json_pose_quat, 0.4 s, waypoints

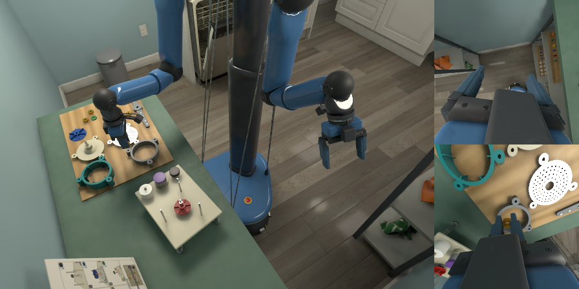R 456 -238 117, 0 -1 -100, -74 -67 1, 19. L 254 497 267, 24 40 -88, 66 -73 -15, 94. Base. Camera 838 447 930, -52 -35 -78, -52 86 -4
{"right": {"position": [0.456, -0.238, 0.117], "rotation": [0.004, 0.914, -0.405, -0.001], "gripper": 0.019}, "left": {"position": [0.254, 0.497, 0.267], "rotation": [0.150, -0.912, -0.333, -0.189], "gripper": 0.094}, "base": [0.000, 0.000, 0.000]}

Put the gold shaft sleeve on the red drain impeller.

{"right": {"position": [0.507, -0.081, 0.144], "rotation": [0.002, 0.949, -0.315, -0.001], "gripper": 0.000}}
